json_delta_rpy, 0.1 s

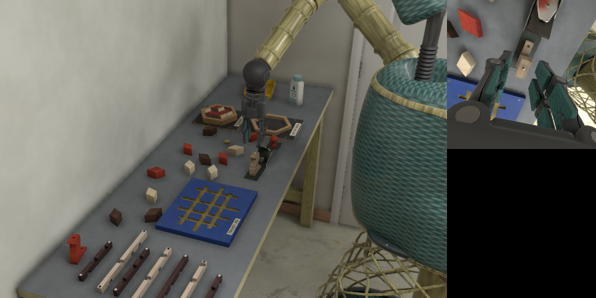R 537 58 142, 1 0 -100, -96 -26 -1, 36. Base. Camera -208 1326 957, 49 -71 -51, -83 -56 -1

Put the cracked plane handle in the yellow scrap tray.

{"arm": {"position": {"x": -2.9, "y": 1.7, "z": -0.2}, "rotation": {"roll": -0.2, "pitch": -0.2, "yaw": -1.0}}}
